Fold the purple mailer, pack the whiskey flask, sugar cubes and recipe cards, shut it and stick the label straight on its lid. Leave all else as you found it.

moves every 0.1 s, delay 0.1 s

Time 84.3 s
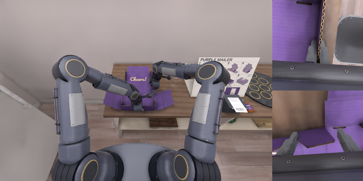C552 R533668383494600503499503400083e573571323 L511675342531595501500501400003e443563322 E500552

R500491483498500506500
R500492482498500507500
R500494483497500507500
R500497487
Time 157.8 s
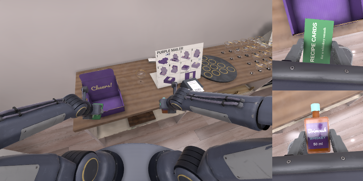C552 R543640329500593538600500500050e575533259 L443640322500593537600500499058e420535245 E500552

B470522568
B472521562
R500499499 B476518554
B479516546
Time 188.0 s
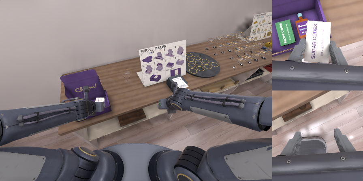C552 R543640329500593538600501500070e572533259 L444640333500582558600501499049e420533249 E500552

B475545574
B476543571
B479538561
B483532550
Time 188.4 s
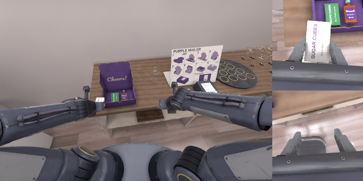C552 R543639329500593538600500500070e573533259 L444640333500582558600500499049e421533250 E500552

B489522536
B494512521
L503499500
hold
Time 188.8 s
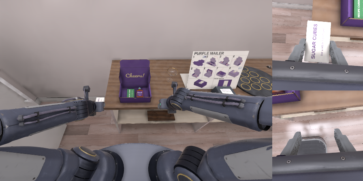C552 R543639329500593538600500500070e576533259 L445640333500582558600500499049e423533253 E500552

hold
hold
hold
L515501508e465514524
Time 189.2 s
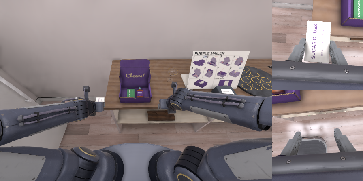C552 R543640329500593538600500500070e575533258 L444640333500582558600501499049e423533253 E500552

L530503517e441530552
L540505524
L544505526
L547505527500499500500
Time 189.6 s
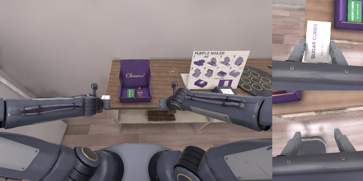C552 R543639329500593538600500500070e575533258 L457642340500582557600500499049e403547279 E500552

L549505527
L549505527
L550505527
L547505527e533524548
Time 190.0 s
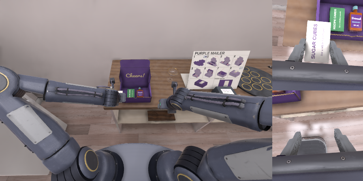C552 R543639329500593538600500500070e575533258 L476644352499582557600501500049e412559307 E500552

L542506527e531523539
L535507529e528522531
L527509531501499499500
L518511531
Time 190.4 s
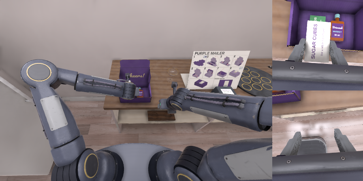C552 R543640329500593538600500500070e575533258 L493647364499582557600501501049e424568320 E500552

L512514530
L506518524500501500500
L503523517
L501528510
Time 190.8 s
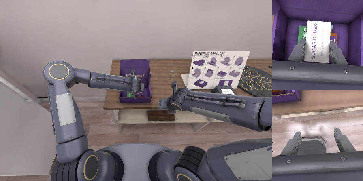C552 R543639329500593538600500500070e575533258 L497655375499582557600501501049e429575326 E500552

L501532504e504523512
L500530501
L499522500
R499500502499497500500 L499513499500500500517
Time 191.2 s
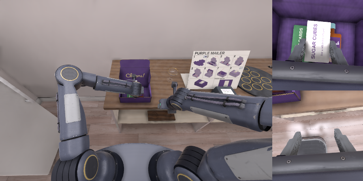C552 R543639329500593538600500500070e575533258 L498667378499582557600500501049e431583330 E500552

R497502509498490499500
R495504515497484499500 L500501499
R495505517496481499500
R495504517496480500497 L500492498
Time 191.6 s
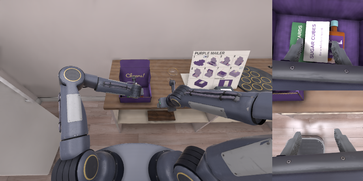C552 R542641333495594534599500515070e572532264 L498670378499582557600500501066e431584331 E500552

R495504517497480500500 L500475495
R495504516498480500500 L499462491
R494504516498479500500 L498459486e491475486
R494504516498480501500 L496463482501501500500
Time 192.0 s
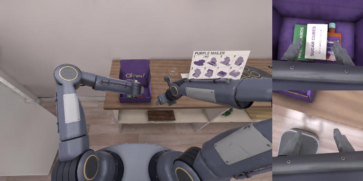C552 R540643340486595527591501542067e570534273 L498659375499582557600500501066e429575326 E500552

R495504517499479501500 L494467479501502501500
R495504517500479502500 L494471481502504503497
R495504517500480502500 L496474487504508506500
R495504517500480502497 L498475496505511509500
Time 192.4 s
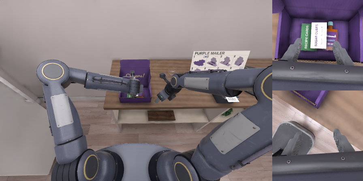C552 R538645348477595520574504567067e572537283 L496646368500581559600503496066e425566320 E500552

R495504516501480503500 L499475504506513511500
R495504515501481503500 L500476507506513511500e500491493
R496503512501485502500 L501482507505510509500
R497502509502488502500 L500486505504508507500
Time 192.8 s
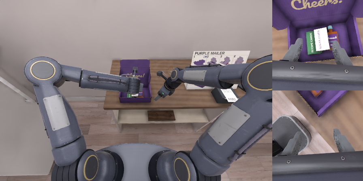C552 R536647355469594513554506584065e574542291 L495637369499576565596518480063e425562316 E500552

R497502508502490502500 L500487504504507506500
R498502507501490502500 L500486504504507506497
R497501508501490502500 L501486504504507506500
R498502508501490502500 L501487505504506507500
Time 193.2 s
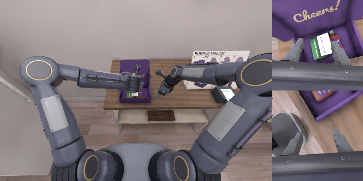C552 R535648358465593509540506591064e577545295 L495631372499572570591529471060e425559314 E500552

R497502508502490502500 L500488504503506507500
R497502508502490502497 L500487504503506507500
R497501508502490503500 L500486504504507507500
R497501507502490503500 L500487504504507507497
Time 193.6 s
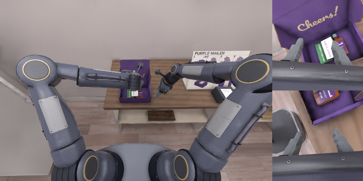C552 R533649362461592506526505596064e579549300 L496626374499568573585539465060e426557312 E500552

R497502508502490503500 L500487504503506507500
R497502508502490502500 L500487504503506507500
R497502508502490503500 L500487504504506507500
R498501508502490503500 L500487504504506507500
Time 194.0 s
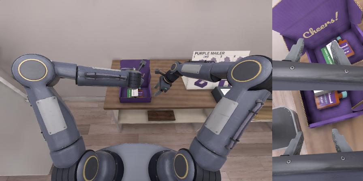C552 R532650366457590502512503599061e581553304 L496621376499565576577549459057e426555310 E500552

R497502508503490503500 L500487504504506507500
R498502506502492502500 L500484505504507509500e500499498
L500479507505509512497
R499499500 L501476509506510514500
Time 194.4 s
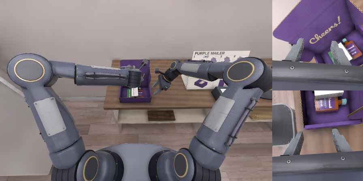C552 R532651369453588499499500600061e582557307 L496615378499560580566560455057e426553308 E500552

L501475509507510515500
L501474509508510516500
L501475510508510516497
L503476513508509516500
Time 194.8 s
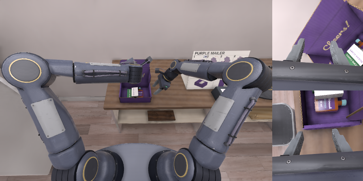C552 R532651369453588499499500600061e582556307 L497605382499552586544577454051e428550306 E500552

L505479517508508516500
L508483522509508516500
L511488528510507515500
L515492533511506514500e517514521
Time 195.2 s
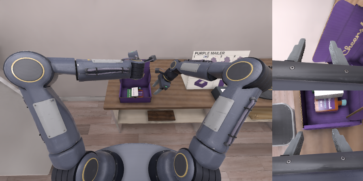C552 R532651369453588499499500600061e582556307 L499597391499541591520589460051e432551308 E500552

L518495539513505514500e522519526
L516498535511504512500e521518522
L509499519
L502498504502501501500
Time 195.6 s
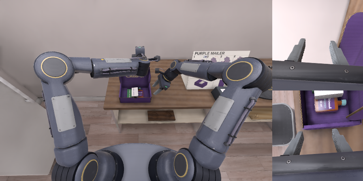C553 R531651369453588499499500600061e582556307 L506596405499527596500596473051e440557316 E500552

L499498498
hold
hold
R492510507 L499506498501500500500
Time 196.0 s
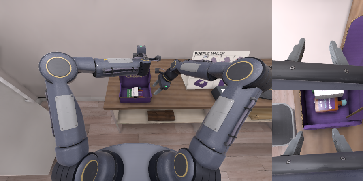C552 R531651369453588499499500600061e582556307 L506596405499526597500597474051e439557316 E500552

R486520513 L499512496
R488521511 L499513487
R495514504501500500500 L499509475
R499509500 L500509465
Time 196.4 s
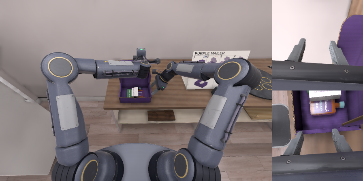C553 R528658373453588499499501600061e580562313 L506599402499525597500597475050e439557315 E500552

R500508498 L500513463
R500506500 L500519465e500499498
L500524468e502502502
L500531472498500500503e505506506
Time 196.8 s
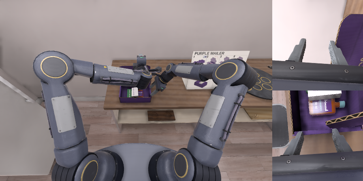C552 R527659374453588500499500600061e580563315 L506603388499524597500597476048e439554314 E500552

L500536477497500500503e507508509
L499535483491500500500e503508507
L499533486485500500500
L500535486481500500500
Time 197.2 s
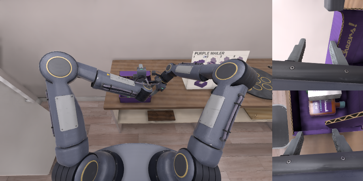C552 R527659373452588499499500600061e580563315 L506615379499532595500595468051e440557316 E500552

L500537486479500500500
L499538486479500499500
L499538486479500499500
L499536487479500500500e495513510
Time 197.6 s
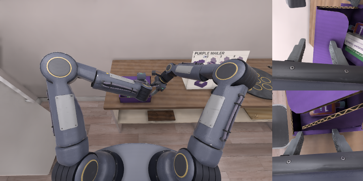C552 R527659373452588499499500600061e580563314 L507630374499556583501583444051e439559318 E500552

L499532490480500500500
L499530493480500500500
L499528495480500500500
L500524496481500500500
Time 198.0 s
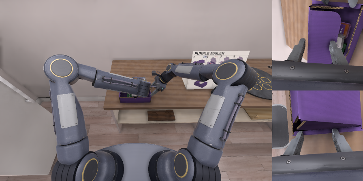C552 R527659373452588499499500600061e580563315 L507642370499577564501564423052e437564322 E500552

L500523497482500499497
L500520498487500499500
L499517497492500500513
L499514491496500500500
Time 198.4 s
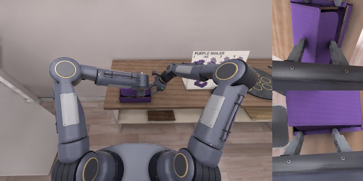C552 R527659373452588499499500600061e580563314 L507651368500589546501546411053e437569325 E500552

L499512486497500500523e499506503
L500514483e500506503
L500517482e502506504
L500520485
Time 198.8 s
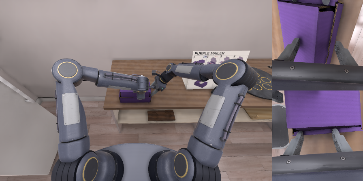C552 R527659373452588499499500600061e580563314 L507656363500590543501543410076e437571326 E500552

L500518491
L500516496
R501505499 L500512498
R503497499 L500507499
